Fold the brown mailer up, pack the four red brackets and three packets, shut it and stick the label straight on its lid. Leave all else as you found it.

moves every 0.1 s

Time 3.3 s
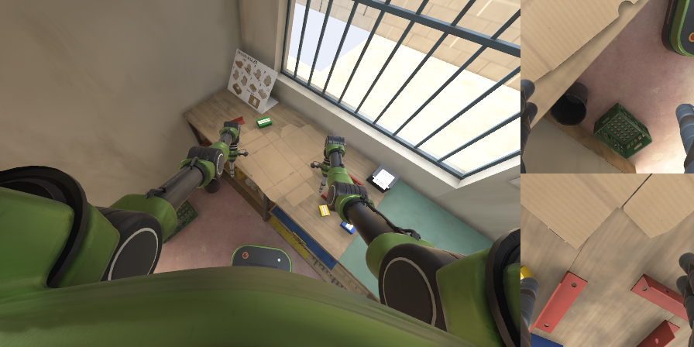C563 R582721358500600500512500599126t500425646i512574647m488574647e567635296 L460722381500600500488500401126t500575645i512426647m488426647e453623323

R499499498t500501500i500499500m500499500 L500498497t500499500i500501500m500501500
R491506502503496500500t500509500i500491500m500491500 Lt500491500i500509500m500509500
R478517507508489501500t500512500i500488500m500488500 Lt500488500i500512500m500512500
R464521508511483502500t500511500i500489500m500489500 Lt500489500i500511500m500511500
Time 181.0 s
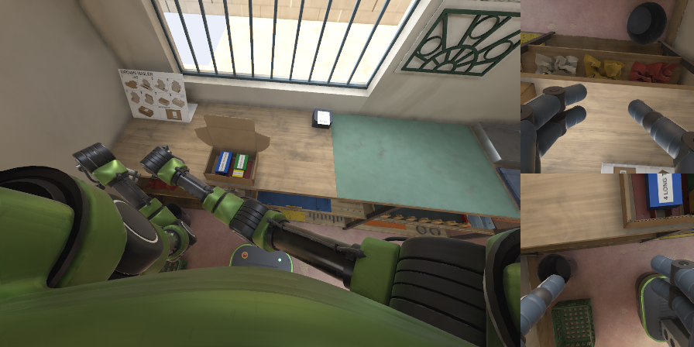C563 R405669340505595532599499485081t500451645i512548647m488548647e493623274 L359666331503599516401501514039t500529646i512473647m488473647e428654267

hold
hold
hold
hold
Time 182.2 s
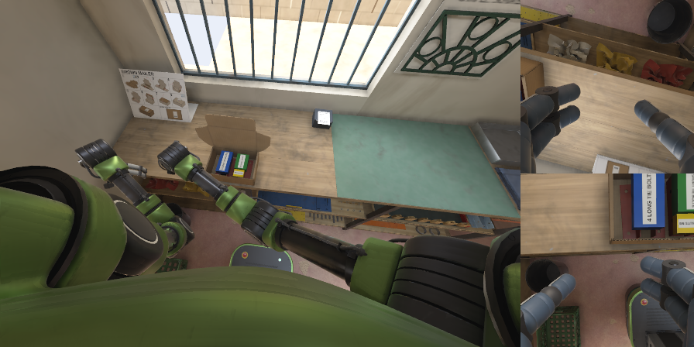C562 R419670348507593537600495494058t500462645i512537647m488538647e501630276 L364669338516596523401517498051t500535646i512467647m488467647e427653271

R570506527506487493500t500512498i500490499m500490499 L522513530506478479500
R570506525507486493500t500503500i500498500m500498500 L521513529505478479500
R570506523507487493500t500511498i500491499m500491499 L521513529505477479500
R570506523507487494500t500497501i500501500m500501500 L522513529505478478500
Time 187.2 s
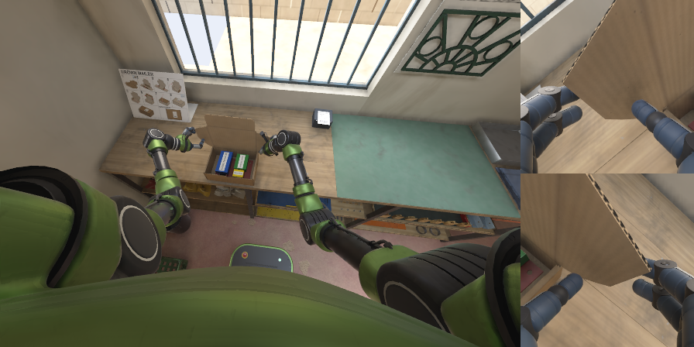C563 R508687392492571570577460550046t500468646i512532647m488531647e546647277 L413687405535548581565550442046t500532646i512469647m488469647e423643294

R498499499t500505500i500495500m500494500 L504499499t500495500i500505500m500505500
R498499499t500505500i500494500m500494500 L504499498t500495500i500505500m500505500
R498499498500501500500t500506500i500495500m500495500 L504499497500499499500t500495500i500505500m500505500
R497499497500503501500t500505500i500495500m500494500 L504498495500498498500t500495500i500505500m500505500
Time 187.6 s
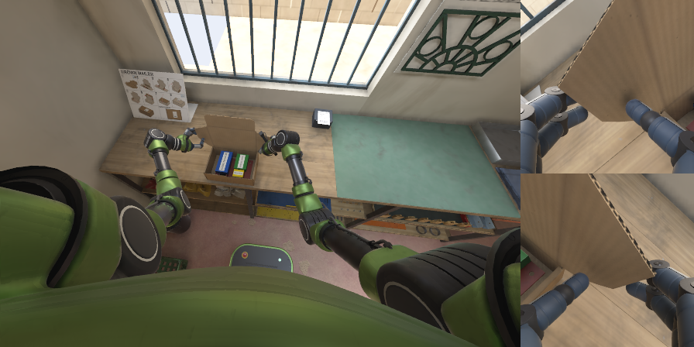C563 R507687392492571570577460549033t500475646i512525647m488524647e545647277 L414687405535548581566549443033t500525646i512475647m488475647e423644293

R497498494500504502500t500505500i500495500m500494500 L504498493499497497500t500495500i500505500m500505500
R497498492500505503500t500505500i500495500m500495500 L503499490499496496500t500495500i500500499m500505500
R497498491500505504500t500505500i500495500m500498500 L502499489498496496500t500495500i500499500m500505500
R497499491500506504500t500505500i500495500m500499500 L502499489498495496500t500495500m500501500
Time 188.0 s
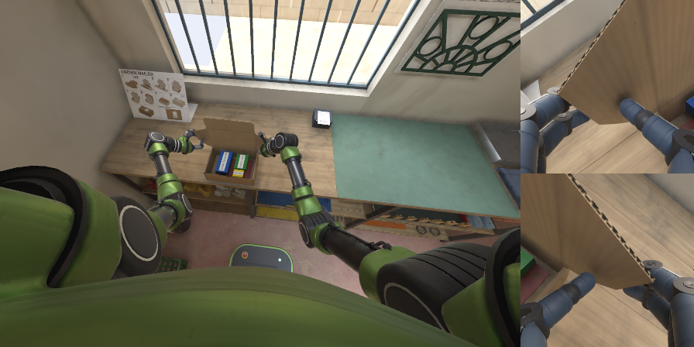C563 R506686390494571570580462546024t500480646i512520647m488522647e545648275 L415687403533547581570546445026t500520646i512476646m488478647e424646290

R497499491500506504500t500505500i500495500m500499499 L502499490499495496500t500495500
R496499490500507505500t500505500i500495500 L503499489499494495500t500495500
R494499490500508505500t500505500i500494500 L503499489498494494500t500495500m500501499
R492499489500510506500t500506500i500499500m500498499 L505499488497493493500t500495500
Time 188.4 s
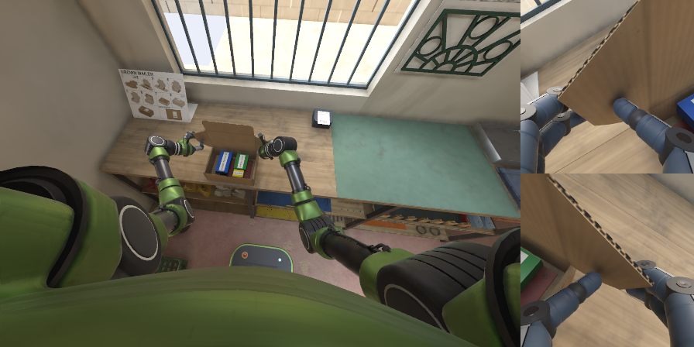C563 R504687387497571570587467537016t500487646i512515647m488525647e545650271 L416687399530547583577539449021t500514646i512476647m488476648e426648286

R490499489500511507500t500506500 L507499487497492492500t500495500
R489499490500512508500t500506500m500498499 L508499486497490491500t500496498i500505499m500508498
R488499490500512508500t500501499i500498499 L509499486497490490500t500487493i500512496m500516495
R487499490501514509500t500506496i500493497m500491497 L511498487497488489500t500480488i500519494m500524492
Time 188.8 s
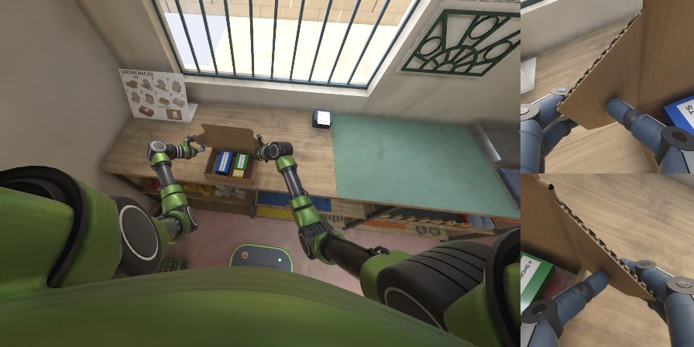C563 R501687384500571570593474527012t500492646i512515647m488527648e545651267 L418687396527548584584530456013t500509644i512480646m488477647e429650280

R485498490501516510500t500515491i500485494m500483495 L514498487497487488500t500480488i500517494m500523491
R483499491501518511500t500522486i500480491m500476492 L516498488497486488500t500484491m500522491
R481499493501518511500t500517490 L518498488498485488500t500486493i500510496m500519492
R480499496501519510500i500482491m500484494 L520498490498484488500i500511496m500517494
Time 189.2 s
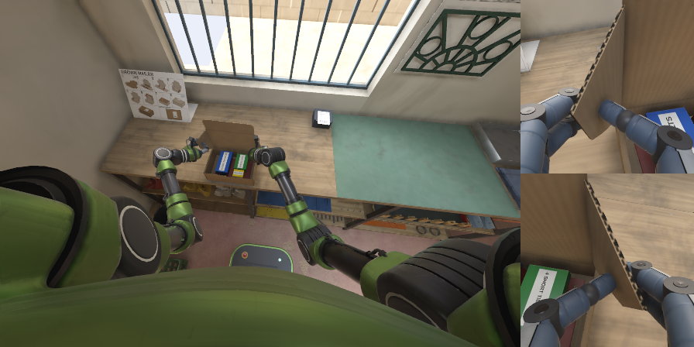C563 R495686382506571570599487504000t500500640i512511645m488517645e544652264 L423687392519548586595515471000t500501640i512487644m488485644e434653273

R479499499502519510500t500514492i500481491m500487495 L523499492499484488500t500488494m500517494
R477500501502520509500i500480491m500488496 L524499495499484488500i500513495
R478500503502518509500 L524500497499485489500t500487493
R483500503501513506500i500478490m500490497 L517500499499489492500
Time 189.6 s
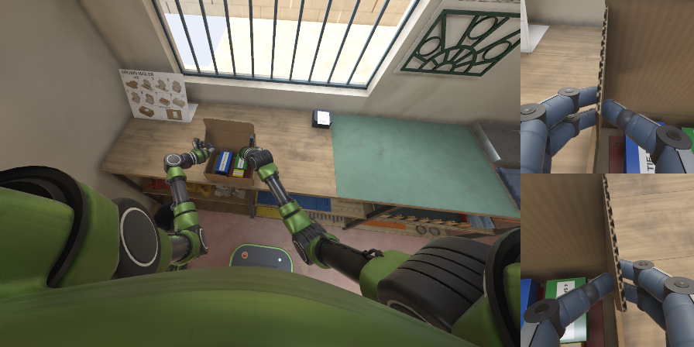C562 R489686382514571569599496484000t500499641i512513646m488514644e540652265 L429686391510548587599503488000t500502641i512487644m488487644e440656265

L510501499
Ri500476489m500493498 Lt500485492i500515494m500514495
R498501500501500501500
hold
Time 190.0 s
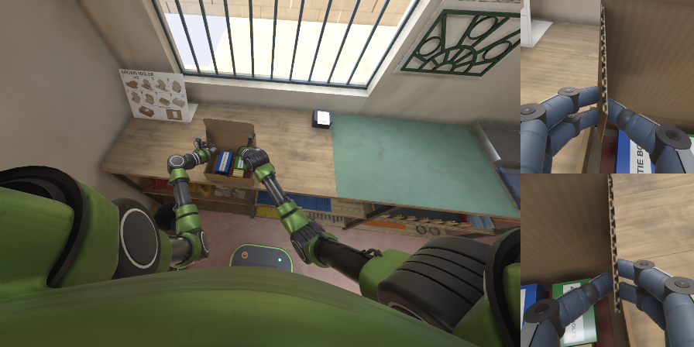C562 R487686383517571569597499478000t500499641i512513646m488514644e538651266 L431686391507548588600499493000t500502642i512487644m488488644e441656262

hold
L501501500
R497502498501499499500 L502503497501500500500
R493505494502500499500i500475488m500494499 L504506493503499500500
R490510489504500499500 L506510487505499500500
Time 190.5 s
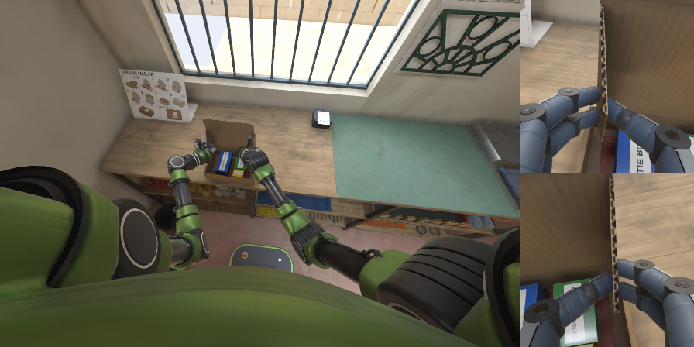C562 R486686382517570570597499477000t500499641i512514646m488513644e538651265 L431687390506547588600499494000t500502642i512486644m488488644e441656261

R489514485506499498500 L506514483507500500500
R492518482508497498500 L503518481508503500500
R495522480509494498500i500473486m500496498 L500523480509506499500t500485491i500517493m500512495
R497525480509490498500t500516490i500473487 L497526481509510499500
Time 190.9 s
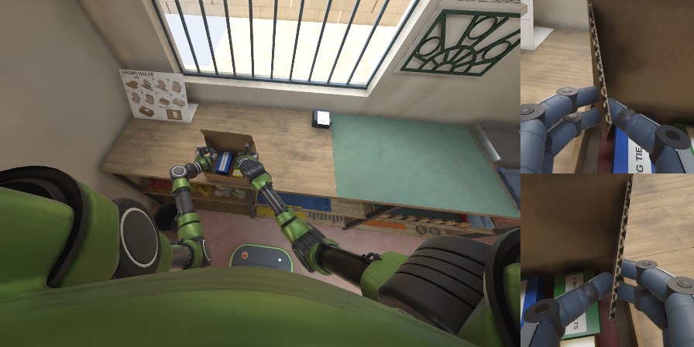C562 R484691377517563576598500478000t500498642i512515646m488512644e540653260 L432691385507538592600499492000t500502643i512485644m488489645e443656256

R499527480509487498500 L495528482510513499500
R500523485508487499500i500474489m500498499 L496523486508512499500
R501515491 L498515492
hold
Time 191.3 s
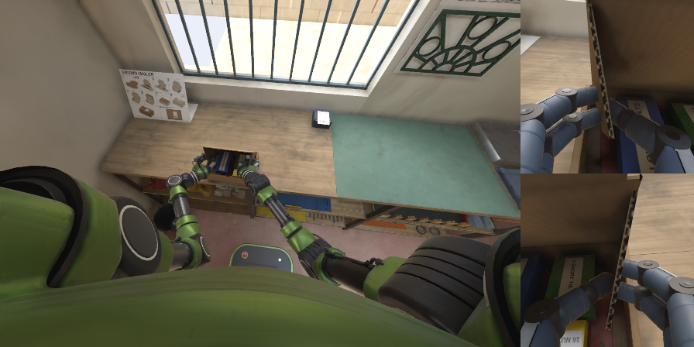C562 R484698372508555583600500490000t500499642i512516645m488512644e545655253 L430698379519528594598499481000t500502643i512485644m488489645e442656258

Ri500471487
L503503500499502501500
hold
hold
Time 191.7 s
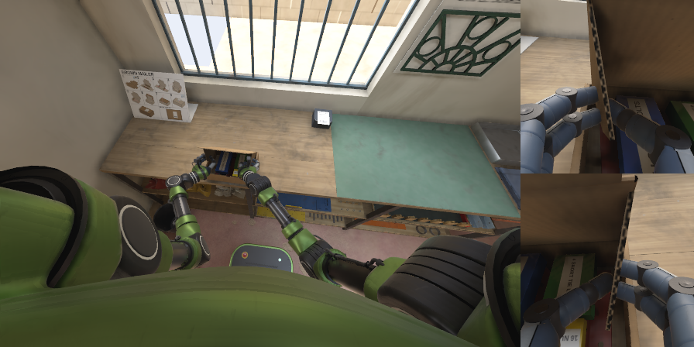C562 R484698371507554584600500491000t500499642i512516645m488513644e545655252 L430698379519528594598499480000t500502643i512485643m488489645e441656259

Rt500512493i500478491m500498500 L500503500502505500500
R498501499t500504498i500492498m500499500 L497505500504509499500
R497496491500497500500t500499500i500501500m500501500 L495505500506512499500
R497490482501496500500t500498500i500502500m500502500 L494505500506512499500
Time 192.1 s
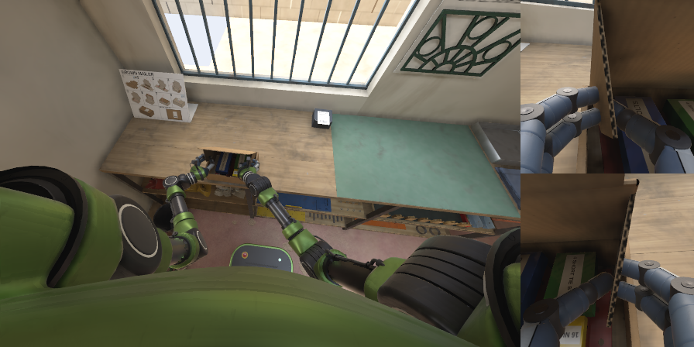C562 R484698370506554584600500492002t500497642i512519646m488514645e546655252 L429699379528522593596499472000t500503643i512486643m488489645e439656262

R497484474502495500500t500497500i500502500m500503500 L496504500504509499500
R498480471503495500500t500496500i500502499m500504500
R499476468501495500500t500480502i500511500m500515501
R498469467498494500500t500476503i500516500m500522501
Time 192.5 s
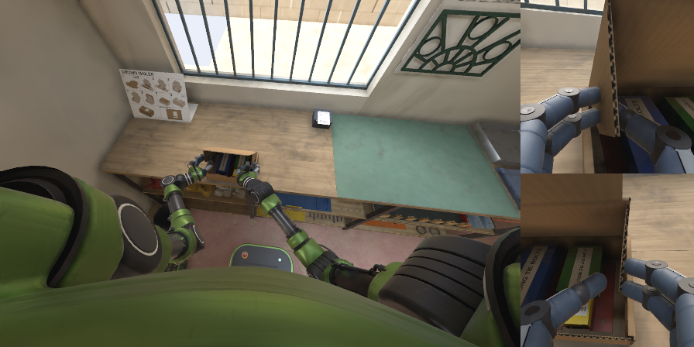C562 R483692361502552585600500498014t500491643i512524646m488520645e551656244 L428699379533519592594499467000t500503643i512487643m488489645e436655266

R495456468492492498500t500479502i500517499m500522500
R492444470487491496500i500508500m500511500
R489434475483491494500i500498500m500498500
R487430483482492493500t500498501i500493501m500492501
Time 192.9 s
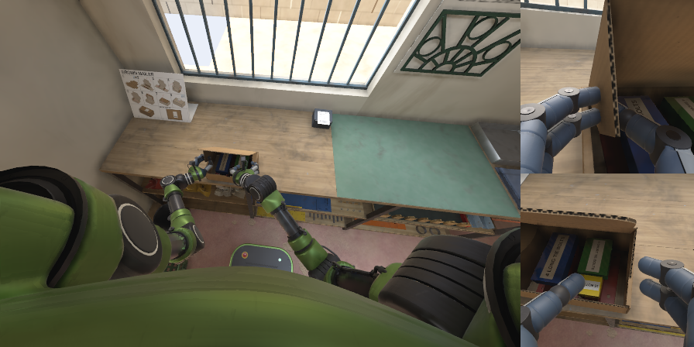C562 R479672350495564576600496509049t500470645i512535646m488536646e552656242 L428699379533519592594499466000t500503643i512487643m488489645e436655267

R485432501481493491500m500492501
R483439521481493490500i500496500
R482455543480494488500
R481474557479494487500
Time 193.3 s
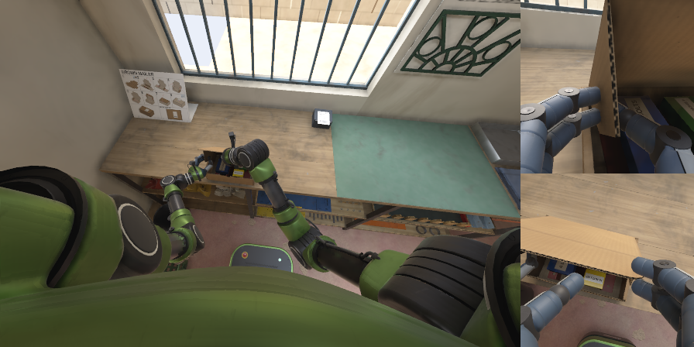C562 R474655355498578562598489518044t500469646i512531647m488530647e537652263 L428699379533519592594499467000t500503643i512487643m488489645e436655267

R483494558479494487500
R486509548481494488500
R491518521487493491500
R494521497494490493500
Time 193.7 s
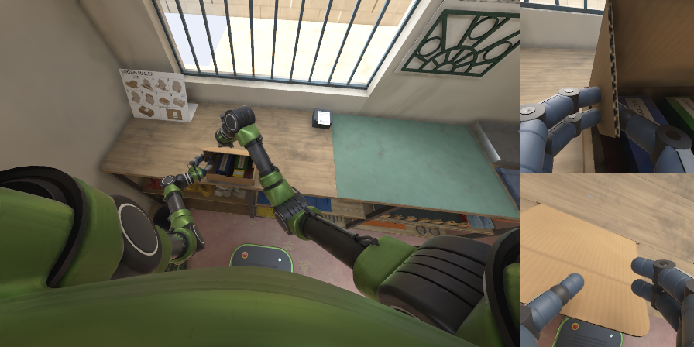C563 R469657371507590543593479529044t500469646i512530646m488530647e525638285 L428699378533519592594499466000t500503643i512487643m488489644e437655266

R495523481499484491500
R494524479501478489500
R494524485502473486500
R494523492501471485500
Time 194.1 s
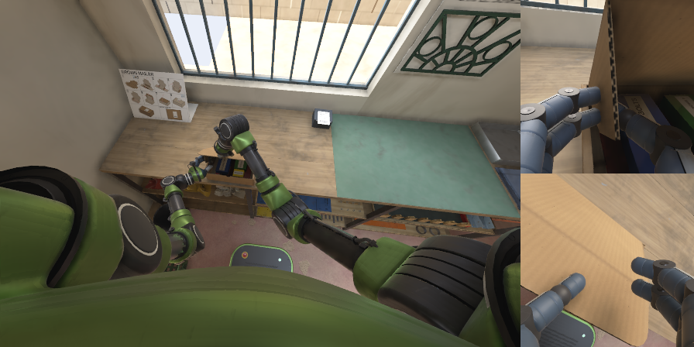C562 R466665365507589546579467552042t500471645i512530646m488530647e524639283 L428700378533520592594498467000t500503643i512487643m488488645e436655266

R495521498500471484500t500498500
R495520501499471484500t500496500
R495519503498471485500t500494501
R496519505496471485500t500492501 L502495500
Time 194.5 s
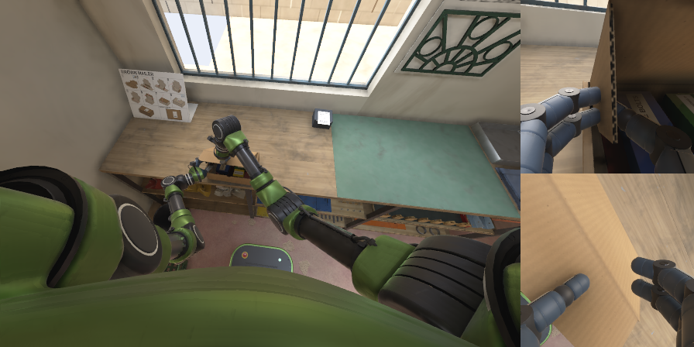C563 R464670366507588547554457572039t500475644i512530646m488530647e520636285 L428701378533520592594498466000t500503643i512487643m488488645e436655266

R496521508493471486500t500490502
R496523511492472487500t500490502
R498524511491478490500t500490502
R499524510492485494500t500491502
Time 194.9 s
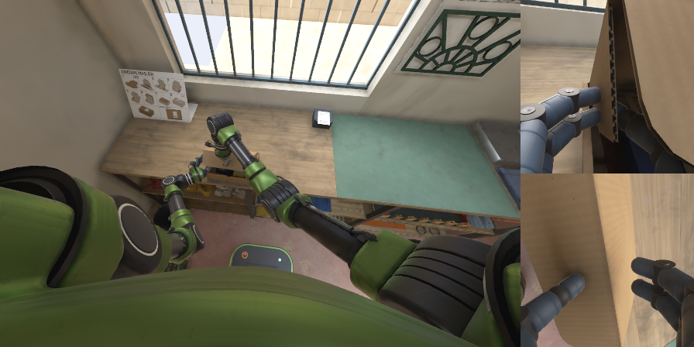C563 R462678369506591540518460590045t500468645i512530646m488530647e514627293 L428700378533520592594498466000t500503643i512487643m488488645e436655266

R501522507493492497500
R503519505494496499500
R503512503t500499501
Rt500501501
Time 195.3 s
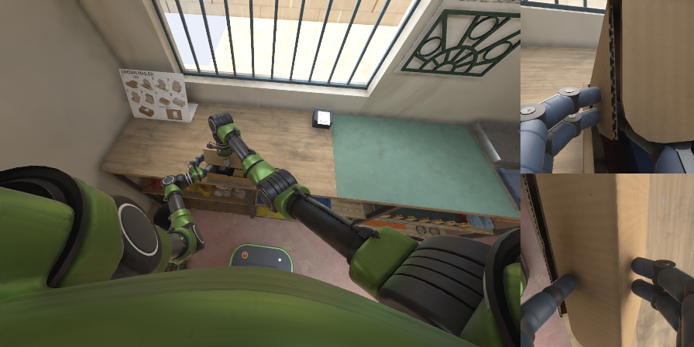C563 R462683371506594533513466593051t500462646i512530646m488530647e512621298 L428700378533520592594499466000t500503643i512487643m488488645e436655266

Rt500503500
Rt500504500
Rt500505498i500496499m500496499
Rt500506498m500495499
Ri500495499 Lt500488493i500512495m500510496
Lt500495498i500505499m500504499
Lt500501500i500499500m500499500
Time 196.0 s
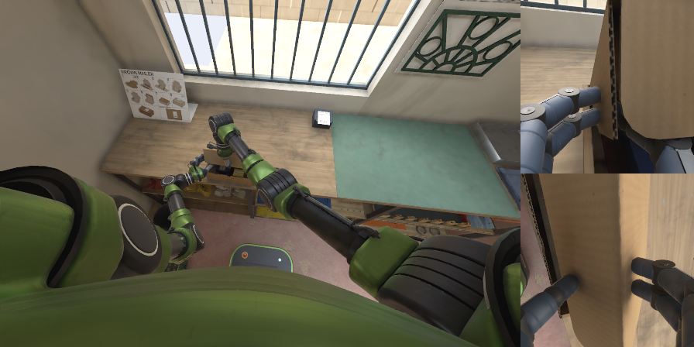C563 R462684371506594533513466593048t500465645i512530646m488529646e512621298 L428700378533519592594499466000t500503643i512487643m488488645e436655266

Lt500502500i500498500m500498500
Lt500503500i500497500m500497500
Lt500504500i500497500m500496500
Lt500514501i500489501m500490500
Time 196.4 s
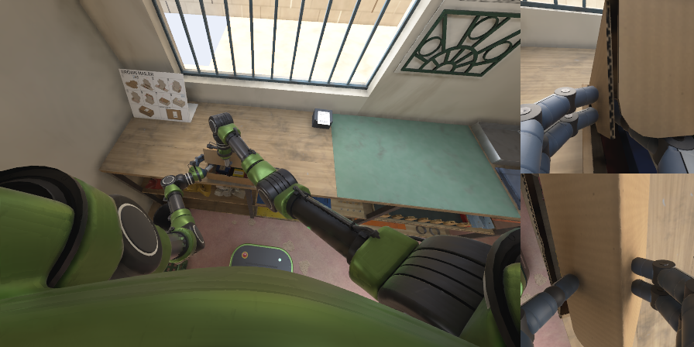C562 R462684371506594534513466593048t500465645i512530646m488529646e512621298 L428700378534520592594499466006t500507643i512483644m488484645e436655266

Lt500515502i500487502m500489501
Li500488502m500489501
Lt500506501i500496502m500496501
L500499498i500503501m500503501
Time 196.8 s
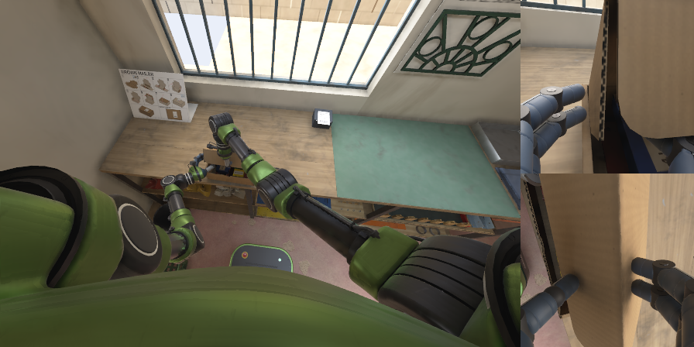C562 R462684371506594534513466593048t500465645i512530646m488529646e512621298 L428700378534520592594499466031t500520645i512471646m488474646e436655266

L497497490t500502500i500507500
L494495480i500506500m500504500
L491493471
L489493466
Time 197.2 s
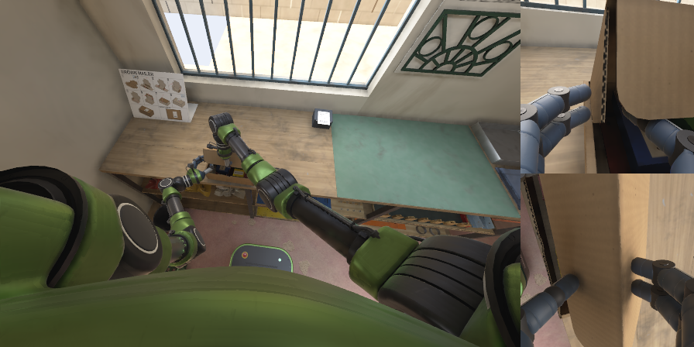C563 R462684371506594534513466593048t500465645i512530646m488529646e512621298 L427699374534520592594499466029t500523645i512477646m488477647e438656262

L487492466500500501500
R502501499 L486491467500499503500
R502507495506502499500 L481491477500497511500
R502515490513502498500 L476491488500494519500
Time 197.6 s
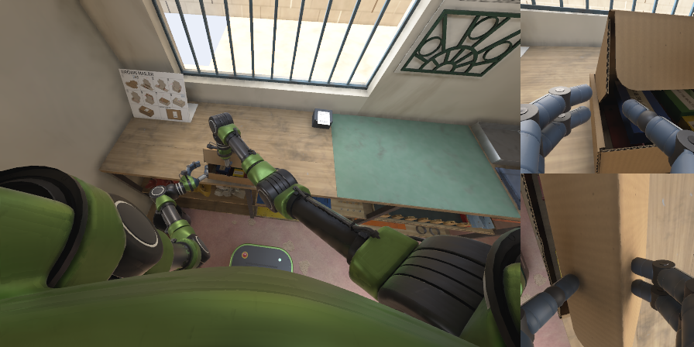C562 R462684371506593535513465593047t500465645i512529646m488529646e512622298 L421696363532521592594503467028t500523645i512478646m488477647e442656256

R501522485518502497500 L472491498500492526500
R501525484521502497500 L470491502500491528500
R501526485521502497500t500504500 L470491504500491529500
R501526486521501497500 L471492505499491528500
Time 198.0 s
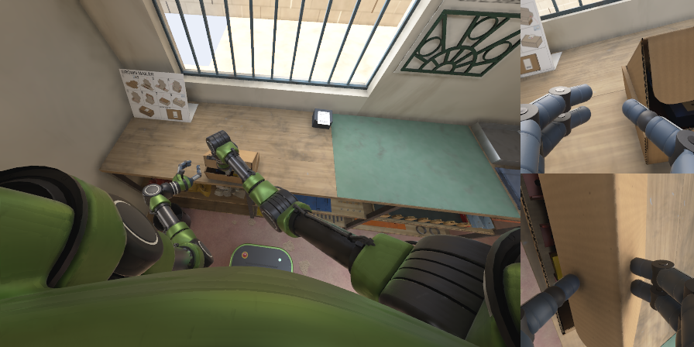C562 R461691367510583554513445582046t500465645i512529646m488528646e515634285 L410694363515529595591532476028t500523645i512478646m488477647e445656253

R502524488519500497500i500497500 L480494503499493521500
R502521490517500498500
R502519492515500498500 L497497500
R502518494513501498500
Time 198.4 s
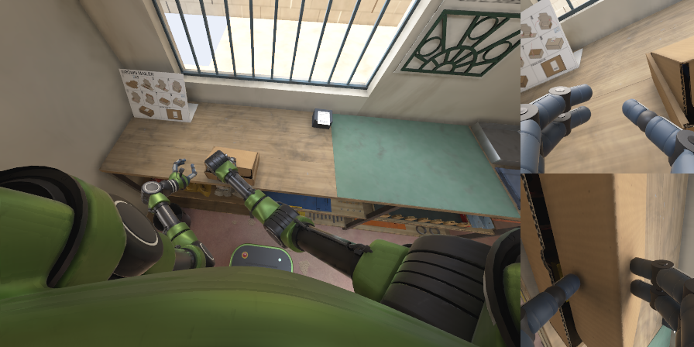C562 R461698364512572568511431571046t500466645i512529646m488528646e518640276 L405692364504531595585548481028t500523645i512478646m488477647e446656251

R502513496509500499500
R502507498m500496499
R502503499503500500500
hold
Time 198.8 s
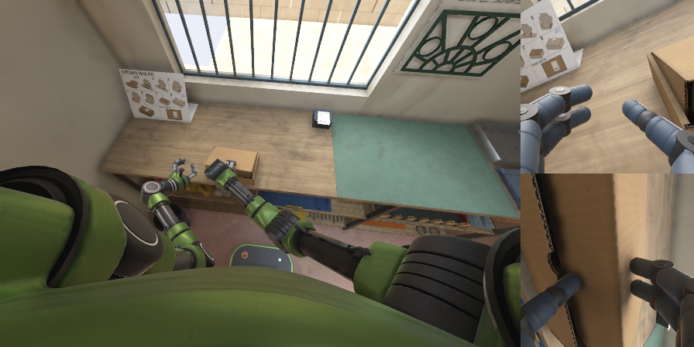C562 R461702362513565575510424564046t500466645i512529646m488528646e518642273 L405692364503531595585548481028t500523645i512478646m488477647e446656251

hold
hold
R502498498499501500500t500502500i500498500m500498500
R502497497498501501500t500501500i500499500m500499500
